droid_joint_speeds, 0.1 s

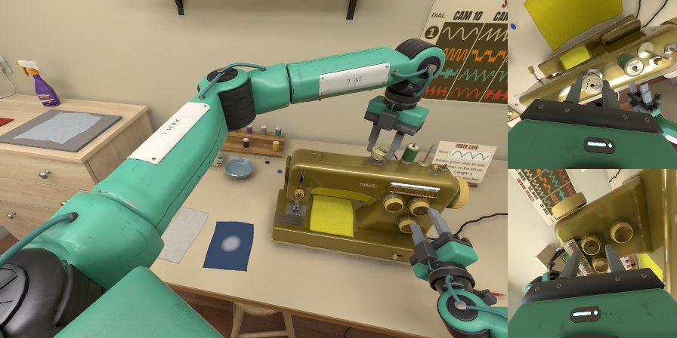R joints 90 33 -126 114 -33 -65 -129, 653 -60 202, 91 42 0, -11 24 -96, 50. L joints 97 18 -86 67 -86 98 -141, 711 87 313, 0 -1 -100, -19 -98 0, 38. Torso joints 606. Base. Head 36 39. Camera 126 50 658, 62 46 -63, 59 -81 0

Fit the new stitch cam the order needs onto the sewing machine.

[0.00, 0.00, 0.00, 0.00, 0.00, 0.00, 0.00, 0.55, -0.02, 0.01, -0.01, 0.01, -0.01, -0.02, 0.01, 0.82, 0.000, 0.000, 0.000, 0.00, 0.00, 0.00]
